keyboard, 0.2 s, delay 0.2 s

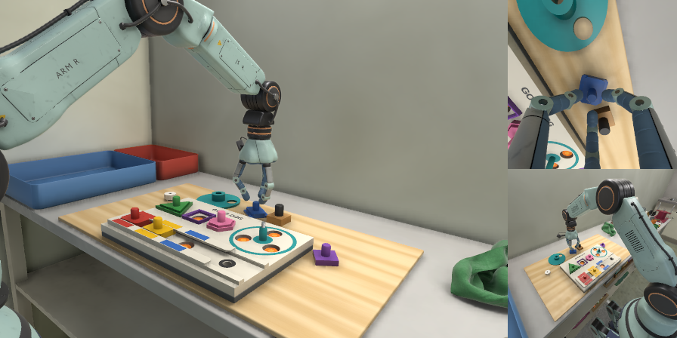R 17 288 890, -1 100 1, 100 1 4, 34, tips 0 -25 147, 21 13 147, -22 13 147. Base. Camera 1130, 1 24 97, 100 -3 0

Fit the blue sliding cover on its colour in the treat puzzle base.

> f4 x16 thumb 0 4 0 index -3 -2 0 middle 3 -2 0
